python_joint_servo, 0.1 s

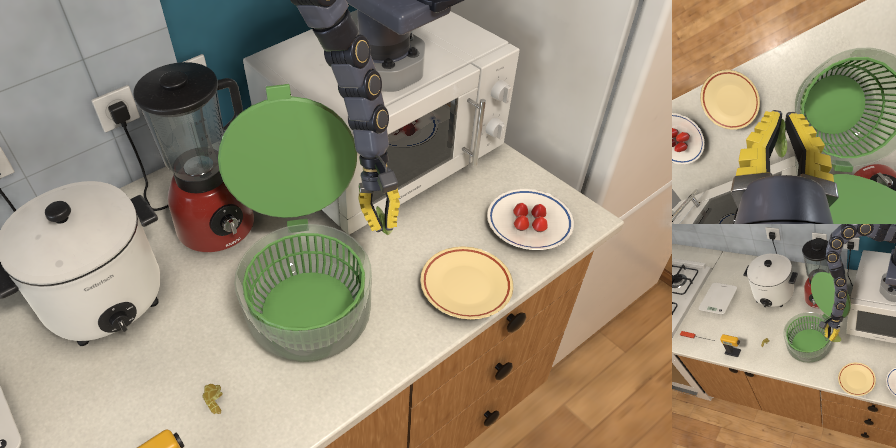R joints -54 22 21 31 -7 -10 138, 244 294 228, 14 36 -92, 86 -50 -6, 1. Camera 697 859 992, -37 -58 -73, -80 59 -6
arm.servo_j([-0.934, 0.385, 0.374, 0.539, -0.118, -0.166, 2.417])
arm.gripper.move(0.001)

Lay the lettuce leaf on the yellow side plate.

arm.servo_j([-1.000, 0.389, 0.363, 0.560, -0.199, -0.202, 2.446])
arm.gripper.move(0.000)
